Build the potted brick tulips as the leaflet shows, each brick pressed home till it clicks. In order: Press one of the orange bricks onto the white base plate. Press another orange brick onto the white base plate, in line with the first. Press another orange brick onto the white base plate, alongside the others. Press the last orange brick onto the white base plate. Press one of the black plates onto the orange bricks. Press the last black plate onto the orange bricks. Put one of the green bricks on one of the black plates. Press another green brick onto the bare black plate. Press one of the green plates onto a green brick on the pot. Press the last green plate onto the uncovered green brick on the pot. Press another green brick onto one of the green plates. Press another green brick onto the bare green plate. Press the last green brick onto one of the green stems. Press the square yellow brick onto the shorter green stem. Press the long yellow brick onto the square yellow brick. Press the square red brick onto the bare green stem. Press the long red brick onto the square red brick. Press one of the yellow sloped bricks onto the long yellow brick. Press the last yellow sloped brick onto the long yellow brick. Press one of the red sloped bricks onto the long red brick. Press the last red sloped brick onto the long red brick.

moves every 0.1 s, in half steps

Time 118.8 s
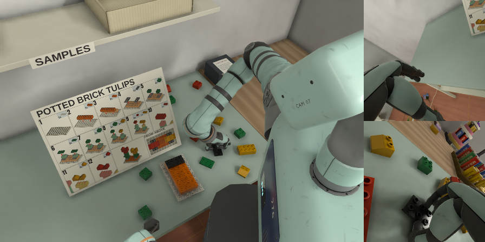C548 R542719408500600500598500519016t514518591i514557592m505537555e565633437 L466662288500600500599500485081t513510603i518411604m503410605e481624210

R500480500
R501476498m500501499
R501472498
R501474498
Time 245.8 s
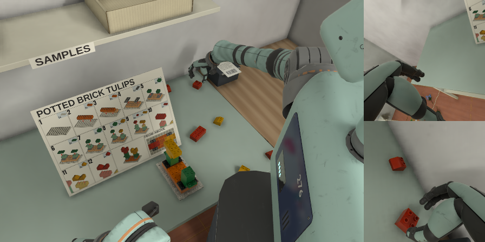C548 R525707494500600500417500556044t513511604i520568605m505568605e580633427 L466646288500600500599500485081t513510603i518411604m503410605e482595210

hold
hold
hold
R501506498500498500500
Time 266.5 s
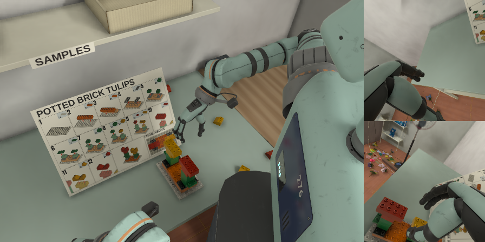C548 R513668382508597477407499462044t513511604i520567605m505567605e598617430 L466645288500600500599500485081t513510603i518411604m503410605e482595210

R521474594497530498500e559450492
R530486595497530498500e565466479
R542496592496530500500e570480466
R560510577496530500500
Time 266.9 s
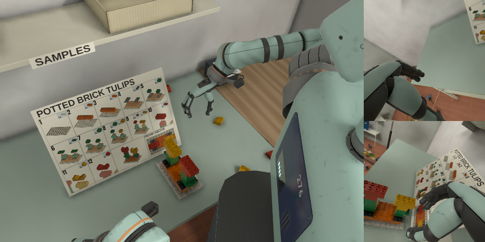C548 R521665405503596471401499487044t513511604i520568605m505568605e612609426 L466646288500600500599500485081t513510603i518411604m503410605e482595210

R575522558498530499500
R585534529498532499500
R589544502497532498500
R586548477497530498500
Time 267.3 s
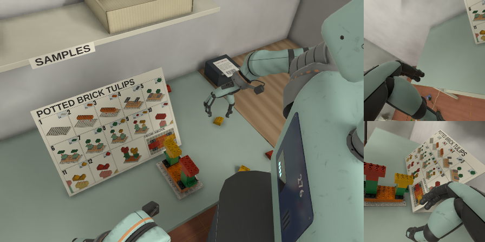C548 R539674409496595468401499511044t513510604i520568605m505568605e630610410 L467645288500600500599500485081t513510603i518411604m503410605e482595210

R579550462496528500500e566518395
R573552452496528500500e556522384
R567552446496530500500e542520379
R561556445497530501500e528536353
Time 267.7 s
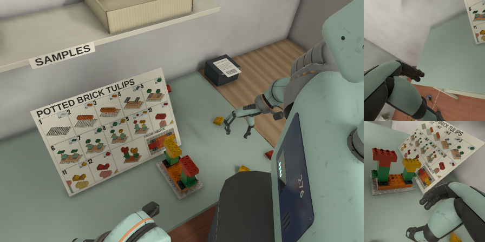C548 R555686399488594467406499533044t513510604i520568605m505568605e642614384 L467645288500600500599500485081t513510603i518411604m503410605e482595210

R556560444497528501500e500558324
R548564447496526500500e479554332
R538566453496526500500e467538367
R523564467496522500500e471526424
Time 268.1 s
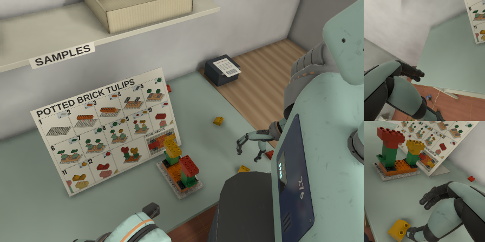C548 R564701388480592468415499552044t513510604i520568605m505568605e639625349 L467645288500600500599500485081t513510603i518411604m503410605e482595210

R512552484497516501500e488512480
R507530495498510499500e499502502
hold
hold
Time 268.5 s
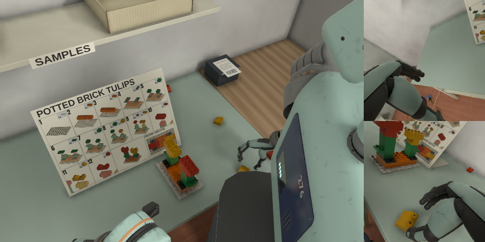C548 R565707386478592468418500557044t513510604i520568605m505568605e638626347 L467645288500600500599500485081t513510603i518411604m503410605e482595210

hold
hold
hold
R499498502
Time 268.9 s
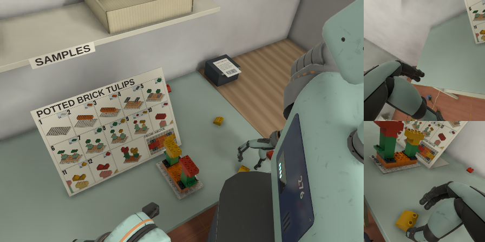C548 R565707386478592468418500557044t513510604i520568605m505568605e638626347 L467646288500600500599500485081t513510603i518411604m503410605e482595210

R498498503
hold
hold
hold
R496508495
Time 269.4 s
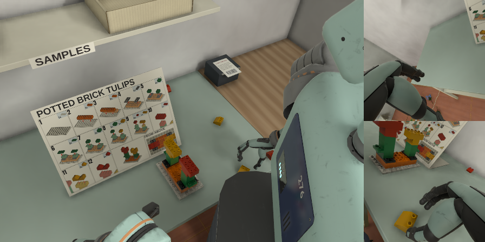C548 R565707387478592468418500557044t513510604i520568605m505568605e638627347 L467645288500600500599500485081t513510603i518411604m503410605e482595210

R493520492e498508515
R493526492e502506524
R495526493t500504500i500497500m500498500e501506526
R495522493t500506500i500495500m500496500e502504522
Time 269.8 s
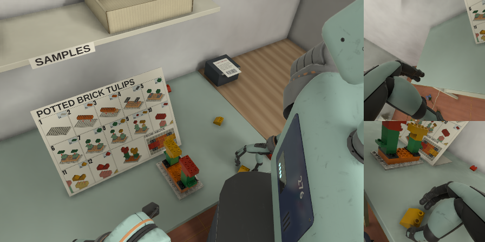C548 R564712385478592468418500557044t513511604i520567605m505567605e638628351 L467645288500600500599500485081t513510603i518411604m503410605e482595210

R496514495e500504516
R499506497t500505500i500495500m500496500
Rt500504500i500496500m500496500
Ri500496500m500496500
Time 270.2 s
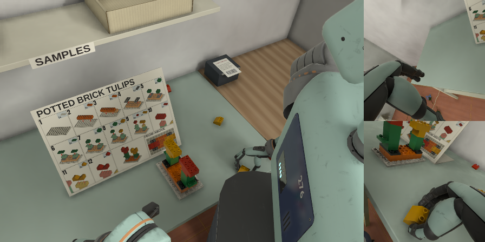C548 R563715384478592468418500557032t513517604i520561605m505562605e638629353 L467646288500600500599500485081t513510603i518411604m503410605e482595210

Rt500503500i500496500m500496500
Rt500499500i500496500m500496500
Ri500501500m500499500
Rt501510498i500497499m500497499
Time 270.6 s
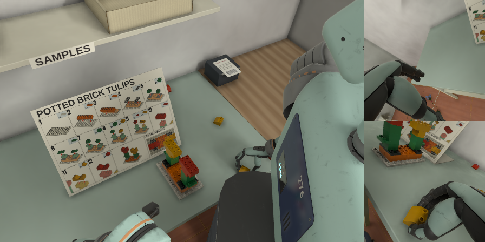C548 R563715384478592468418500557030t513516604i520559605m505559605e638629353 L467646288500600500599500485081t513510603i518411604m503410605e482595210

Rt502521495i499492498m500494498
R500494500500498500500t503528491i499487497m500489496
R497474501500492500500t502525492e513484519
R490452501500486500500t502525491i499485496m499487495e518474529
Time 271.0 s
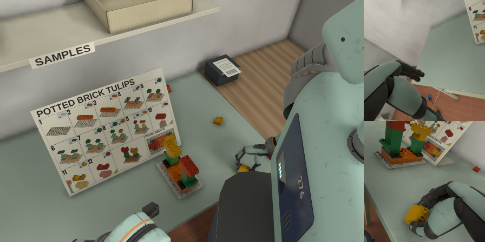C548 R563711384480592467415500553026t513520604i520559605m506559605e639627355 L467646288500600500599500485081t513510603i518411604m503410605e482595210

R475438504500476500500e516478541
R459432507500468500500i498486496e509490558
R444436510500464500500e497504579
R432444510498464499500e485516592
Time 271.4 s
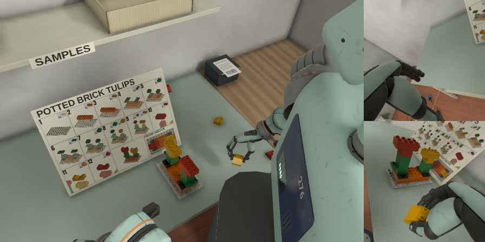C548 R553697386489592463405501531026t513520604i520559605m505559605e641625367 L467645288500600500599500485081t513510603i518411604m503410605e482595210

R425452511497464501500e471524601
R422458512499464502500e455528608
R421462511500464500500e442526612
R421468511500464500500e428522611
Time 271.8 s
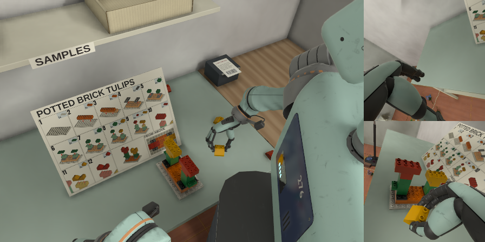C548 R536689388500592461400501503026t513520604i520559605m505559605e631631391 L467645288500600500599500485081t513510603i518411604m503410605e482595210

R418470511500464500500e415518606
R418472511500464500500e406516599
R418476511500464500500e398510587
R416478510500464500500e392508575
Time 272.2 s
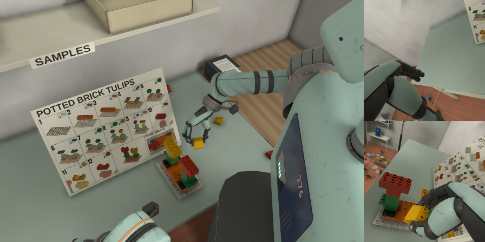C548 R518684391511592463403502475026t513520604i520559605m505559605e610634414 L466645288500600500599500485081t513510603i518411604m503410605e482595210

R416480510500464500500
R419486510500466500500
R427492507501470503500
R442496504501474503500
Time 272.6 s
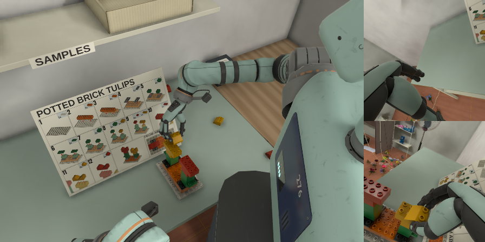C548 R500682393520592467413502451026t513520604i520559605m505559605e585635424 L466646288500600500599500485081t513510603i518411604m503410605e482595210

R469496501502486501500
hold
R503498499500500500500
hold
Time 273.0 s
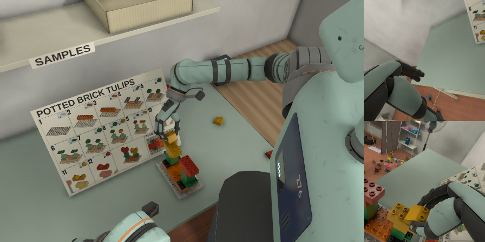C548 R498682394522592468415502448026t513520604i520559605m505559605e579635425 L466646288500600500599500485081t513510603i518411604m503410605e482595210

hold
hold
hold
R502496497
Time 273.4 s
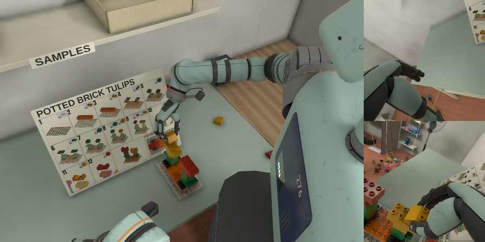C548 R498682394522592468415502448026t513520604i520559605m505559605e579635425 L466646288500600500599500485081t513510603i518411604m503410605e482595210

R505498496
hold
hold
R501496498
hold
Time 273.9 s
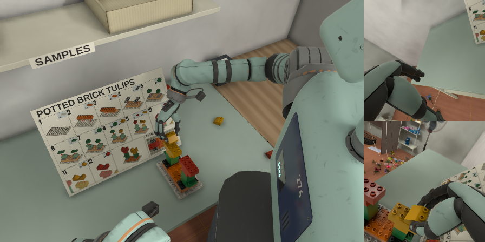C548 R498682393522592468415502448026t513520604i520559605m505559605e580636425 L466646288500600500599500485081t513510603i518411604m503410605e482595210

R499500497499500502500
R499508497499500506500
R497510496498500508500
R497508494
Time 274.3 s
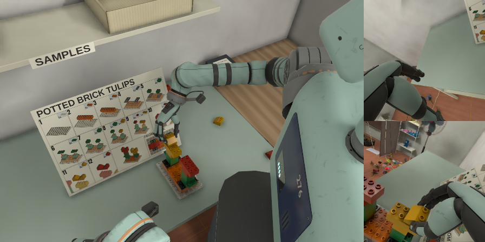C548 R497684393518592466415498448026t513520604i520559605m505559605e580638424 L466646288500600500599500485081t513510603i518411604m503410605e482595210

R497506496
hold
hold
hold
R501502498t503530488i498483494m500485494
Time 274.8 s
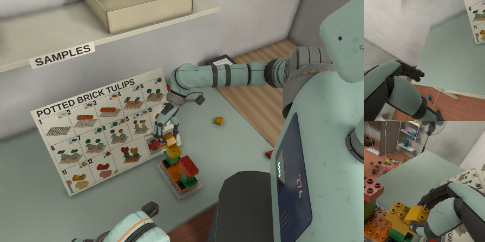C548 R497685393518592467415498448026t513520604i520559605m505559605e580638423 L466646288500600500599500485081t513510603i518411604m503410605e482595210

R501508498t503531488i498482494m500484494
R504512497t503532487
R504516497
R504514497
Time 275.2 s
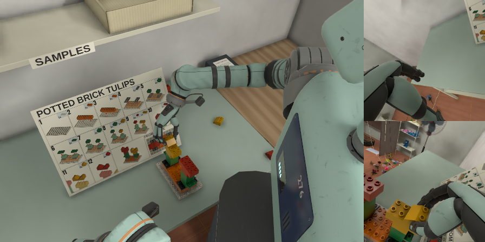C548 R497687393518592466415498448025t513520604i520558605m507558604e579639422 L466646288500600500599500485081t513510603i518411604m503410605e482595210

hold
hold
R504502497t501518495i499491498m499492498
R504494497t500501500i500500501m500499500
R503494499t500499500i500501500m500501500e502504497
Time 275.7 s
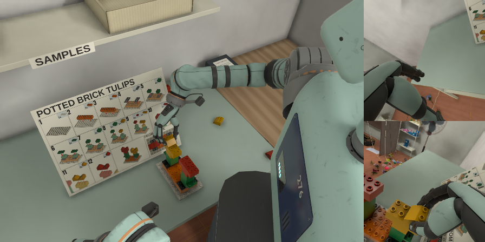C548 R497686393518592467415498448026t513520604i521558605m507559605e580639423 L466646288500600500599500485081t513510603i518411604m503410605e482595210

Rt500499500i500501500m500501500
Rt500499499i500502499m500502499
Rt500498500i500502500m500502500
Rt500494500i500505500m500505500
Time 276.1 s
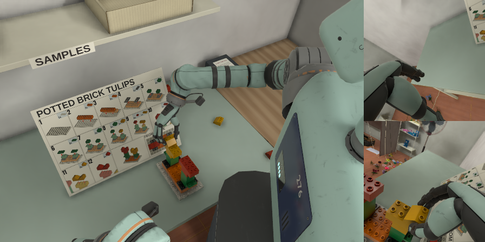C548 R497686393518592467415498448031t513517604i521561605m507561605e580639422 L466646288500600500599500485081t513510603i518411604m503410605e482595210

Rt500496500m499504500
R501494498i499502500m499502500
R501474498
R506454501502498501500
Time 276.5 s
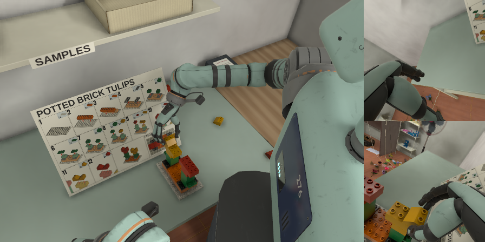C548 R497685393518592467415498448039t513513604i520565605m506565605e580638423 L466646288500600500599500485081t513510603i518411604m503410605e482595210

R522450517505494503500t500501500
R541458537507488504500t500497500i500503500m500503500
R557478553508484507500i500504500m500504500
R568500563509482508500
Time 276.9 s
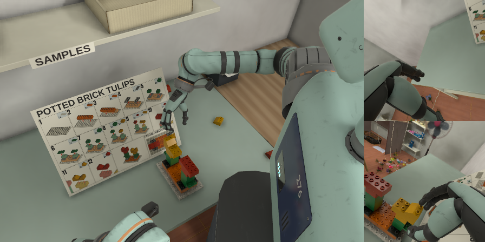C548 R505676401517595473419498441042t513512604i520566605m506567605e587630427 L466646288500600500599500485081t513510603i518411604m503410605e482595210

R570514567512482507500e551486492
R569520564512482507500e546494487
R568526563511482509500
R568532563511482509500
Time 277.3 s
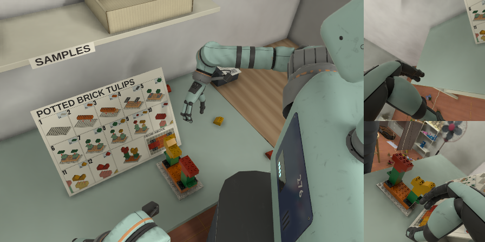C548 R520681416514598483428498430045t513511604i520568605m506568605e598628425 L466646288500600500599500485081t513510603i518411604m503410605e482595210

R568538563511482509500
R566542562511482509500
R563546559511482509500
R561550555511482509500
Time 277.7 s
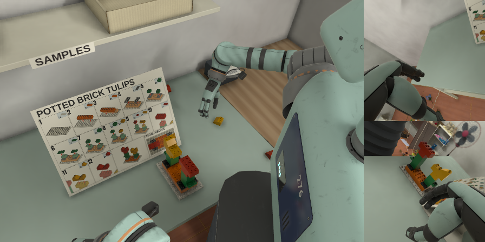C548 R534690431508599492439499421045t513511604i520568605m506568605e604629421 L466646288500600500599500485081t513510603i518411604m503410605e482595210

R557556550509482509500
R549560544509484509500
R533556530508486507500
R519548515506490506500
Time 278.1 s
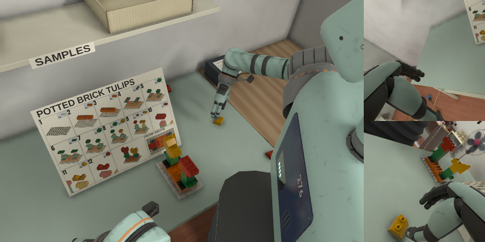C548 R544702440502600498448499415045t513511604i520568605m506568605e603634418 L466646288500600500599500485081t513510603i518411604m503410605e482595210

R509528505505494503500
hold
hold
hold
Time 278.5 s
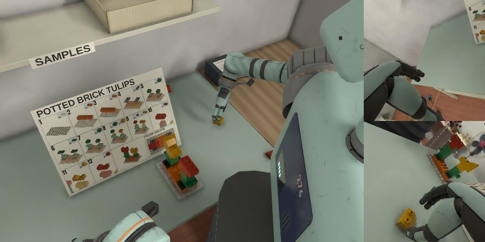C548 R545707442500600500451500413045t513511604i520568605m506568605e602636417 L466646288500600500599500485081t513510603i518411604m503410605e482595210

R502508497500496500500
R502520497500494500500
R500524496500496500500
R500526496t500503500i500497500m500498500
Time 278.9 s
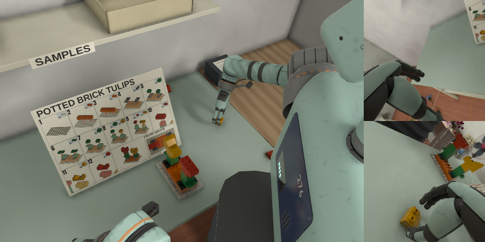C548 R545711441500600500454500411045t513511604i520568605m506568605e599639416 L466646288500600500599500485081t513510603i518411604m503410605e482595210

R501520498t500505500i500495500m500495500
R501512498
R501504498t500504500i500495500m500495500
Rt500504500i500495500m500496500
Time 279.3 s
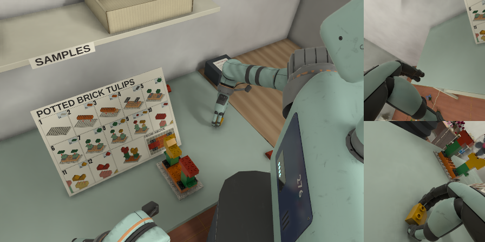C548 R545715441500600500454500411036t513515604i520563605m506564605e597640416 L466646288500600500599500485081t513510603i518411604m503410605e482595210

Ri500495500m500496500
Rt499503500i500495500m500496500
Rt499503500i500495500m500496500
Rt500498500i500500499m500496500
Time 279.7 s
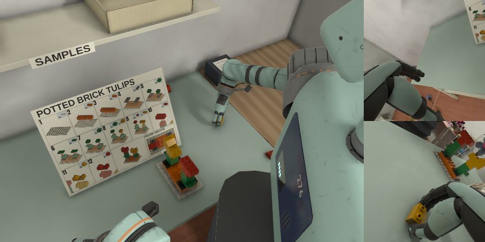C548 R545715441500600500454500411029t513517604i520558606m506559605e597640416 L466646288500600500599500485081t513510603i518411604m503410605e482595210

Rt501504499i500497499m500499499
Rt502515497i499493498m499495498
Rt502526493i499488497m499491497
Rt502527492i498487496m499489496
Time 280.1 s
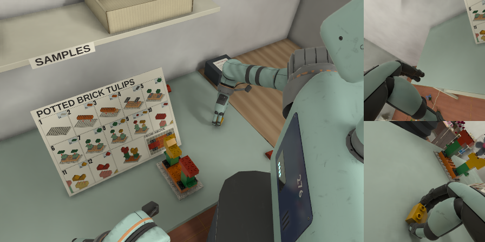C548 R545715441500600500454500411027t513519604i520558605m505558605e597640416 L466646288500600500599500485081t513510603i518411604m503410605e482595210

Ri498486496m500488496
Ri498485496
hold
hold
